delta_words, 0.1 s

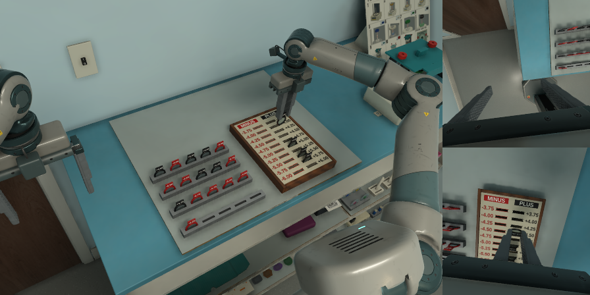R 246 797 883, 1 100 0, 86 0 52, 23. L -292 590 384, 0 100 0, 85 0 52, 128. Base. Camera 917, 4 74 67, 100 -5 0

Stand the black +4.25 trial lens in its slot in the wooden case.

R down 28 close 23 L right 0 tipaway 0 B500500500
